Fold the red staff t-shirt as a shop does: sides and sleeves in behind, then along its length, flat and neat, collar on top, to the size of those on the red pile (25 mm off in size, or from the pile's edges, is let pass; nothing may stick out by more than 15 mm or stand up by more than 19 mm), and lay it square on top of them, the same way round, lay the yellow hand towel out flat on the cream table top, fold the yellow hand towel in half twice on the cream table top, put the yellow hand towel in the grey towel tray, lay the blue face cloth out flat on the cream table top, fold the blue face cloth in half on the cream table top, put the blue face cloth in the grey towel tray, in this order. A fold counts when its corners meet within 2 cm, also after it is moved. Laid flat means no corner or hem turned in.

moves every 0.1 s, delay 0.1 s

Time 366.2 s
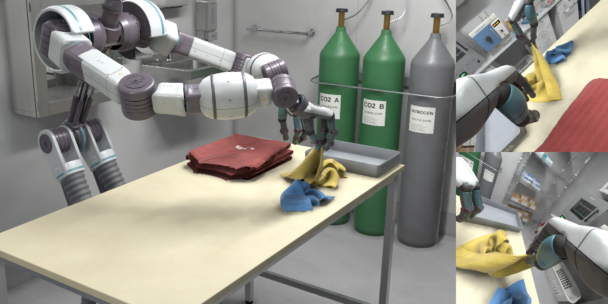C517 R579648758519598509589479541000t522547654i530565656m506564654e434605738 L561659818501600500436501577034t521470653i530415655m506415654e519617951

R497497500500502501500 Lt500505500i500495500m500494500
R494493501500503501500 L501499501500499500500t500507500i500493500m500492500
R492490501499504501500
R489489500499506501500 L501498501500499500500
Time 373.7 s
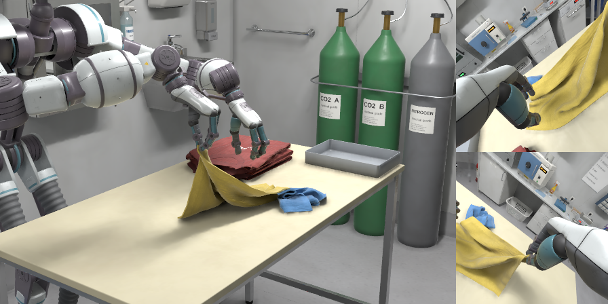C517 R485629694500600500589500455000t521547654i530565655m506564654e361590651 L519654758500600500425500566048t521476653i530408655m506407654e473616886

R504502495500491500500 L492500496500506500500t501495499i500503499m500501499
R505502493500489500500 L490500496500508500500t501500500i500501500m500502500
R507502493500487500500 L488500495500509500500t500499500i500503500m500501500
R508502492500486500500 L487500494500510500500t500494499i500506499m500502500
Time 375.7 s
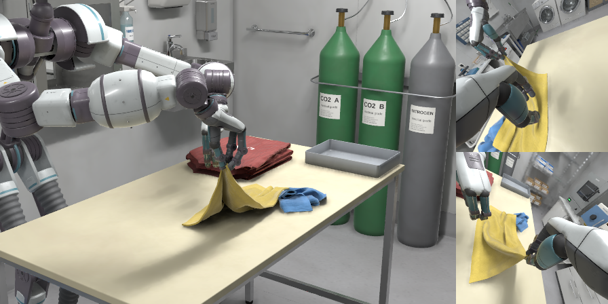C517 R502638677500600500585500553000t521548654i530565655m506563654e371596657 L490654738501600500499500600039t521472653i530412654m506412655e477618874

R508509493499488500500 L490504482500512500500
R507508493500489500500 L489505480500512500500
R507508494500490500500e518496512 L489506480500512500500
R506506495499492500500 L489506480500512500500
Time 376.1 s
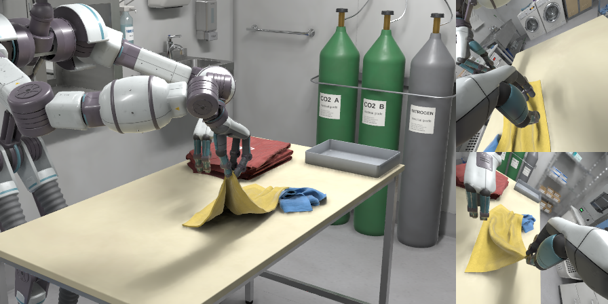C517 R506642674500600500574500568000t521548654i530565655m506563654e378597663 L485656730500600500517500599039t521472653i530412654m506412655e478620865

R504504496499493501500 L489506479500512500500
R503504498500495501500 L489507480500511500500
R502502499500497500500 L491507480500510500500
L491507481500510500500
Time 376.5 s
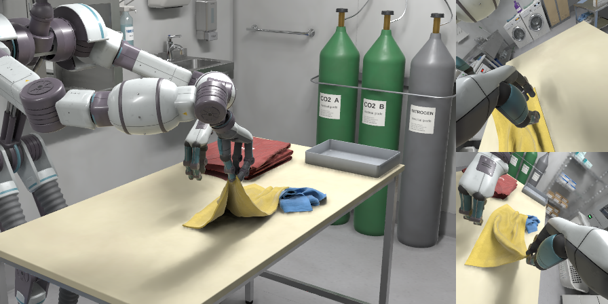C517 R508644672500600500566500575000t521548654i530565655m506563654e384595667 L480659721500600500534500594039t521472653i530412654m506412655e478623854

R500500499 L491507482500510500500
L492506484500509500500
L493505486500507500500
L494504488500506500500
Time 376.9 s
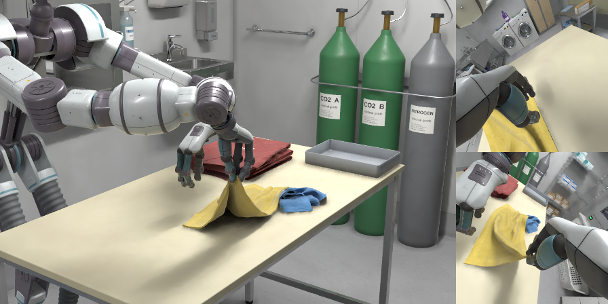C517 R508644672500600500565500576000t521548654i530565655m506563654e385595668 L476662713500600500548500588039t521472653i530412654m506412655e478625843

L496504491500505500500
L497503493499504500500
L498502496500502500500
L499501498500501500500
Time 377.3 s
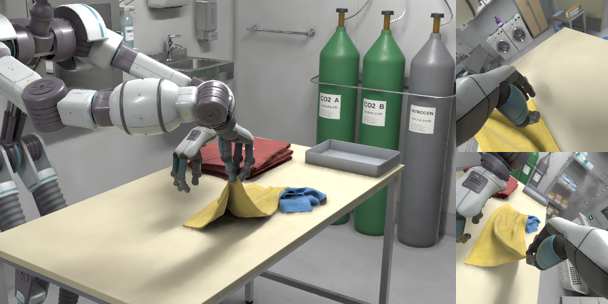C517 R508644672500600500565500576000t521548654i530565655m506563654e385595668 L474663709500600500555500584039t521472653i530412654m506412655e477626838

hold
hold
hold
L501501498500499500500t500503500i500497500m500497499
L502503495500498500500
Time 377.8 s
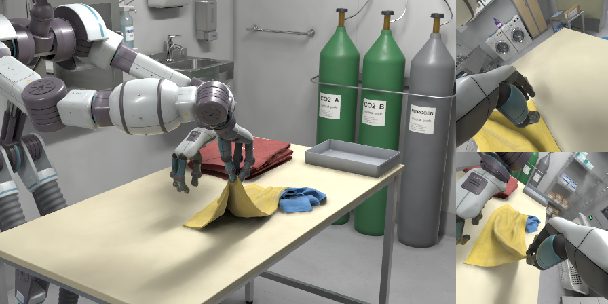C517 R508644672500600500565500576000t521548654i530565655m506563654e385595668 L474664708500600500555500583039t521472653i530412654m506412655e477626837

L503507492500496500500i500498500m500498500e500500497
L505510490499494501500
L506511488499494501500
L507512486499494500500
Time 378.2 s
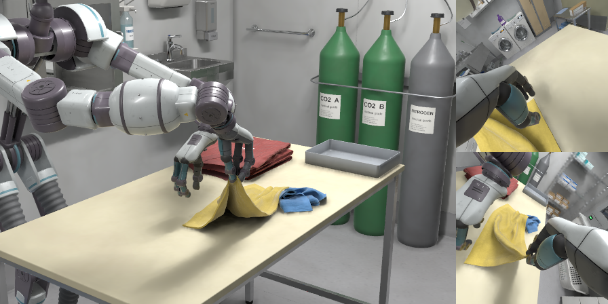C517 R508644672500600500565500576000t521548654i530565655m506563654e385595668 L476666705499600500551501586045t521474653i530409654m506409654e477626836

L506513486499493500500
L505514487499494500500
L505513490499496500500
L504512493499497500500
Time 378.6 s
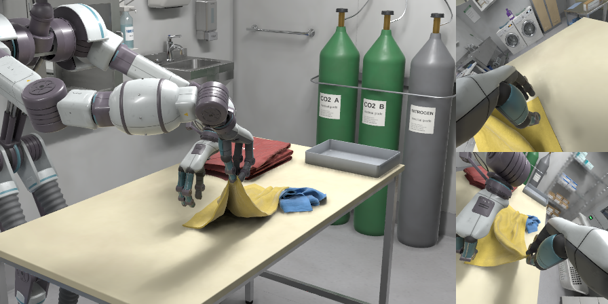C517 R508644672500600500565500576000t521548654i530565655m506563654e385595668 L478672699499600499543502591045t521474653i530409654m506409654e475629832

L502511495
L501511497
L501511497
L501511498
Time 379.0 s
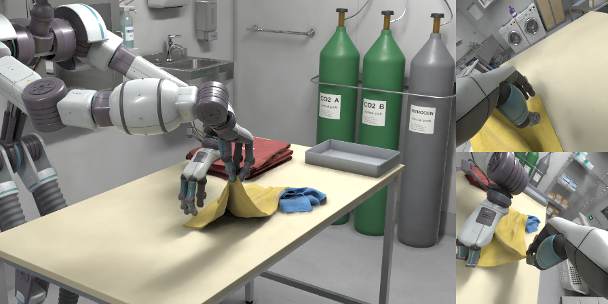C517 R508644672500600500565500576000t521548654i530565655m506563654e385595668 L480677697498600498540502592045t521474653i530409654m506409654e474631830

L501510498
L501509499
L501507499
L500504500
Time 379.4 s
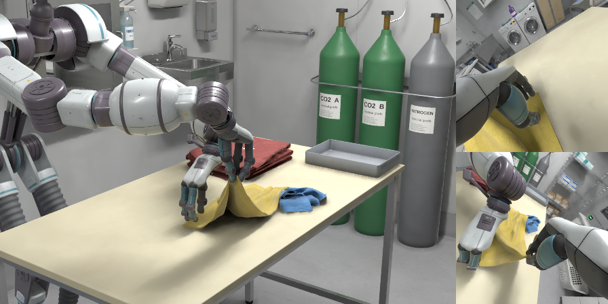C517 R508644672500600500565500576000t521548654i530565655m506563654e385595668 L480682696499600498540502592045t521474653i530409654m506409654e473633829

L500502500
hold
hold
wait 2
L500502499500500499500
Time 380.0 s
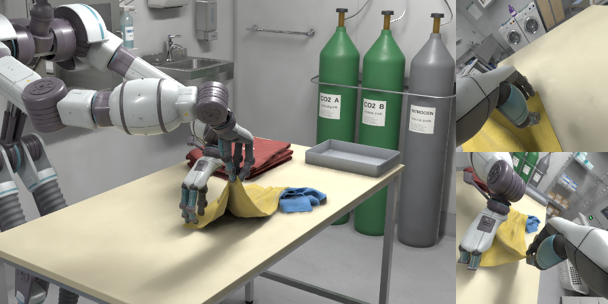C517 R508644672500600500565500576000t521548654i530565655m506563654e385595668 L480683696499600498540502592045t521474653i530409654m506409654e472633829

L500504499
L500505500
L500504500
L500504500
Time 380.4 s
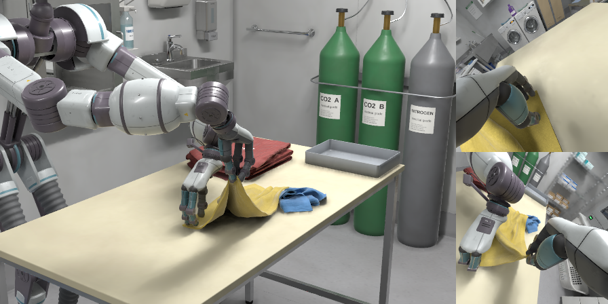C517 R508644672500600500565500576000t521548654i530565655m506563654e385595668 L480684695500600498540502592045t521474653i530409654m506409654e472634829

L500504500
L500505500
Lt501501501
hold
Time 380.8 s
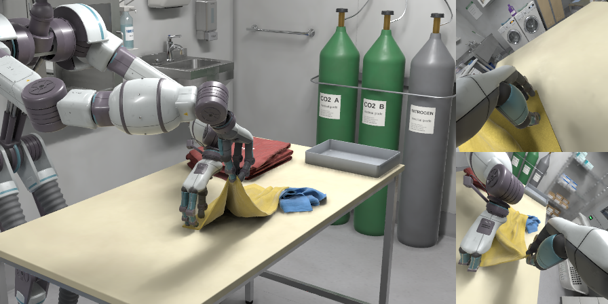C517 R508644672500600500565500576000t521548654i530565655m506563654e385595668 L480685695500600498540502592045t521475653i530409654m506409654e472634829

hold
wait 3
Lt501496500i500503500m500503500
L500504501t501495500i500504500m500505500
Lt500494500i500504500
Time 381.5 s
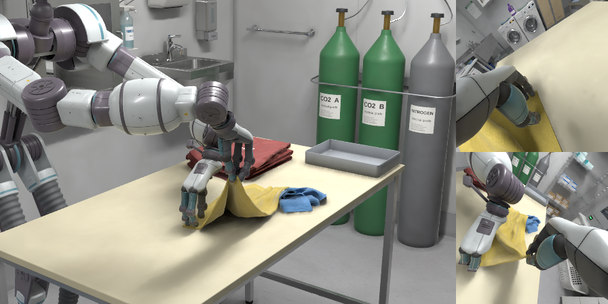C517 R508644672500600500565500576000t521548654i530565655m506563654e385595668 L480685695500600498540502592042t521474653i530411654m506411654e472634828

L500505501t500495500i500504500m500505500
L501504502t500495500i500504500m500505500
Lt501494500i500504500m500505500
Lt501494500i500504500m500505500
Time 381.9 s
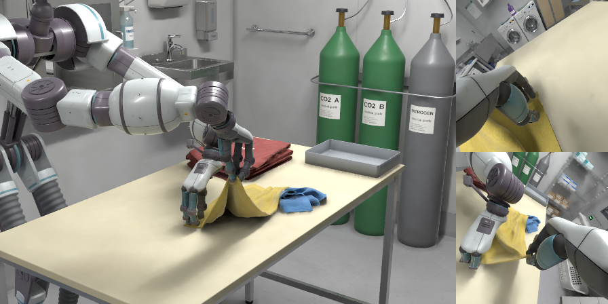C517 R508644672500600500565500576000t521548654i530565655m506563654e385595668 L480685696500600498540502592032t521469654i530416654m506417654e472634829

L500504501t501494499i500505500m500505500
Lt500494499i500505500m500505500
L500505502i500505500m500505500
L501504502t500496500i500505500m500504500
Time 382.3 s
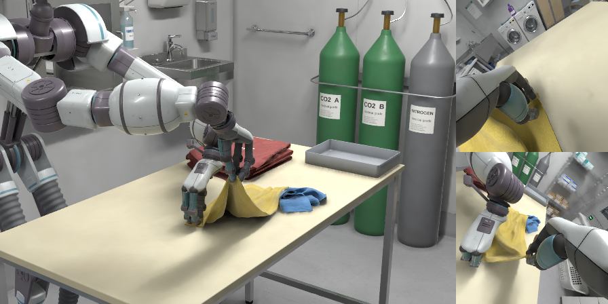C517 R508644672500600500565500576000t521548654i530565655m506563654e385595668 L480685696500600498540502592020t521463653i530421655m506423654e472634829

Li500505500m500504500
L501504501t501497500i500505500m500504500
L501504502t501496500i500505500m500504500
Lt501495500i500505500m500504500
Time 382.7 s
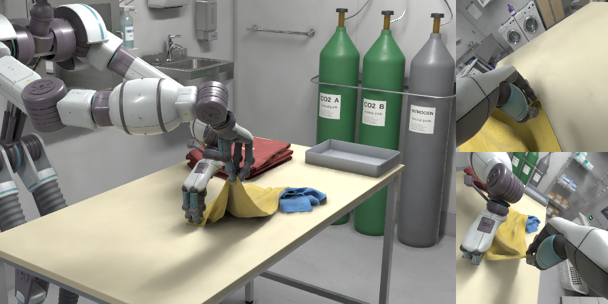C517 R508644672500600500565500576000t521548654i530565655m506563654e385595668 L481685697500600498540502592012t521460653i530427655m506429654e472634830

Li500505500m500504500
L500505502t500495500i500506500m500505500
Lt500494500i500506500m500505500
L501504501t500493500i500507499m500505500
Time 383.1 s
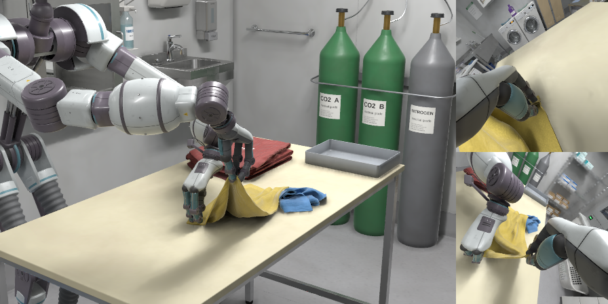C517 R508644672500600500565500576000t521548654i530565655m506563654e385595668 L481685697500600497540502592005t521458654i530432656m506433655e472634830

Lt500498499i500502499m500506500
Lt501492498i500506498m500502499
Lt501485496i499511497m500504498
Lt502479494i499515495m501505497
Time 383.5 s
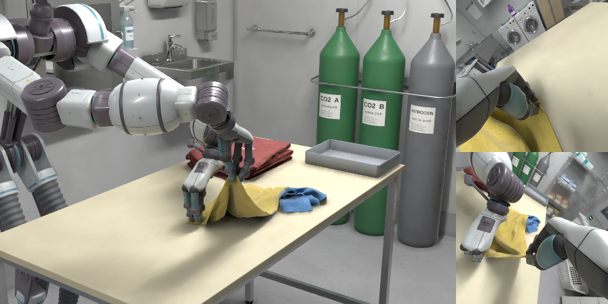C517 R508644672500600500565500576000t521548654i530565655m506563654e385595668 L481685697500600498540502592003t521457654i530433656m506435655e472634830

L501504502t502478493i499516494m501506497
Lt502478493
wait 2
L500502501
L500500501
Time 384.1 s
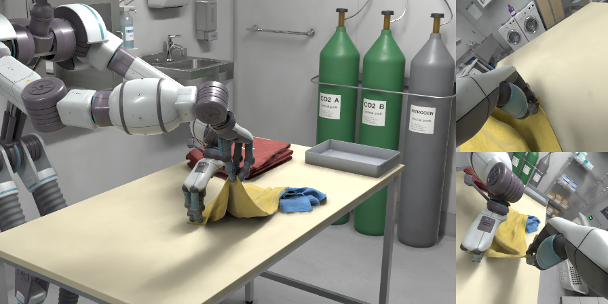C517 R508644672500600500565500576000t521548654i530565655m506563654e385595668 L481685697500600498540502592001t521456654i530434656m506435655e472634830

L500496502
R500500500 L500492502501500501500
L499488501
L499486500
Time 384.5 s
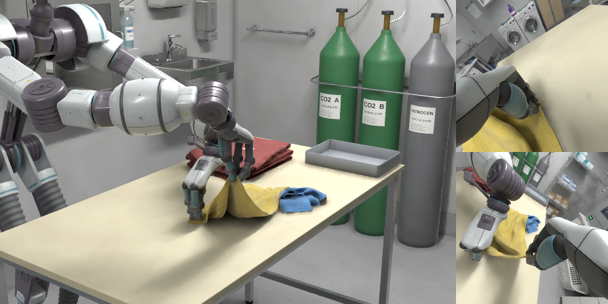C517 R508644672500600500565500576000t521548654i530565655m506563654e385595668 L481682698499600498540502592001t521456654i530434656m506435655e472634831

L498485501
L497483501
L496480501
L495479501
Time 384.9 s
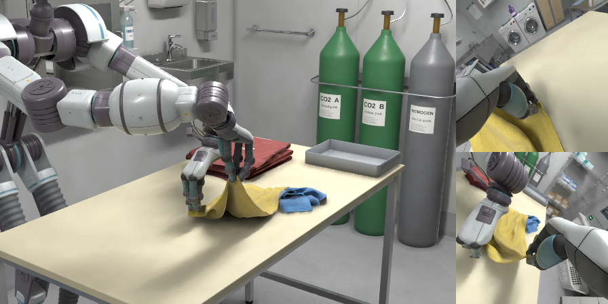C517 R508644672500600500565500576000t521548654i530565655m506563654e385595668 L479675698499600498540502592001t521456654i530434656m506435655e474631831

L495483501
L497488500
L499495500
hold
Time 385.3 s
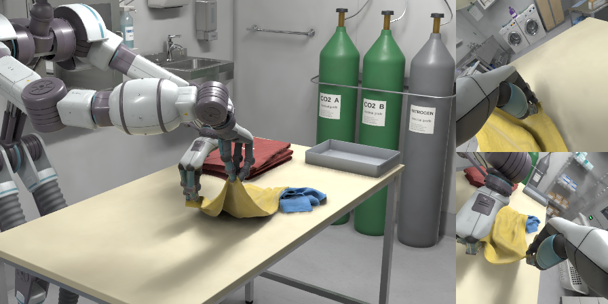C517 R508644672500600500565500576000t521548654i530565655m506563654e385595668 L478668698499600498540502592001t521456654i530434656m506435655e475629831

hold
L500500500
hold
L499499500
R499499500 L498498501
R499498501 L497495502
